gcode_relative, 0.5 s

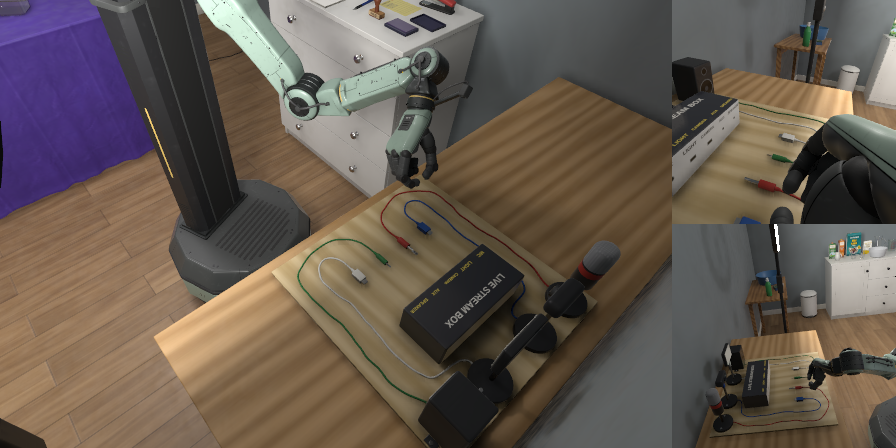R 713 -79 884, 46 -18 -87, -37 -93 0, 7, tips 22 38 129, 24 75 130, 8 52 89, -13 49 80. Camera 868 -797 1577, -30 57 -77, 88 47 1

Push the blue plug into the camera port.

G91 G1 X-0.1 Y-0.1 Z-46.7 A0.0 B0.0 C0.0 S6.8
